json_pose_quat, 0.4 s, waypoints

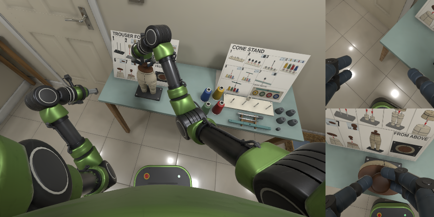R 643 98 1038, 36 3 -93, 8 -100 0, 17, tips 0 -19 143, 12 10 145, -12 20 146. L 471 379 990, 45 21 -87, 42 -91 0, 82, tips 0 50 145, 12 -49 146, -12 -49 147. Base. Camera 97 2 1595, 46 0 -89, 1 -100 0
{"right": {"position": [0.643, 0.098, 1.038], "rotation": [0.007, -0.982, -0.037, -0.185], "gripper": 0.017, "thumb": [0.000, -0.019, 0.143], "index": [0.012, 0.010, 0.145], "middle": [-0.012, 0.020, 0.146]}, "left": {"position": [0.471, 0.379, 0.990], "rotation": [0.058, -0.944, -0.210, -0.250], "gripper": 0.082, "thumb": [0.000, 0.050, 0.145], "index": [0.012, -0.049, 0.146], "middle": [-0.012, -0.049, 0.147]}, "base": [0.000, 0.000, 0.000]}

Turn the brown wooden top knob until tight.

{"right": {"gripper": 0.034, "thumb": [0.000, -0.029, 0.145], "index": [0.012, 0.027, 0.146], "middle": [-0.012, 0.028, 0.146]}}
